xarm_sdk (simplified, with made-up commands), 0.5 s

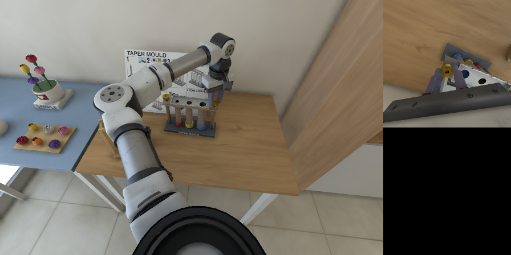R 803 -33 971, -1 -1 -100, -54 84 0, 28. Base. Head 6 50. Camera 247 8 1457, 64 7 -77, 10 -99 0
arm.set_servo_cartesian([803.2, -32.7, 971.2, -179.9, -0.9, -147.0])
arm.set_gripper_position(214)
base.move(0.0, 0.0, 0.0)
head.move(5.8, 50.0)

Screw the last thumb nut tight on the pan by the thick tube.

arm.set_servo_cartesian([803.4, -32.8, 971.5, -179.6, -0.6, -166.6])
arm.set_gripper_position(310)
